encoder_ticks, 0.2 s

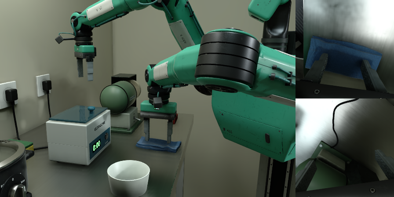R joints 140 -11 118 98 42 74 113, 491 -518 204, 0 0 -100, 0 -100 0, 110. L joints 107 -7 -97 103 -76 78 -28, 363 -174 32, 0 0 -100, 70 -71 0, 62. Torso joints 544. Camera 820 517 351, -50 -84 -22, -86 51 1
3638,1922,3389,3159,2523,2893,3335,110,3261,1965,944,3215,1187,2931,1726,62,544

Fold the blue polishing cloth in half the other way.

3638,1923,3389,3159,2523,2893,3334,110,3258,1968,938,3220,1180,2926,1733,62,544
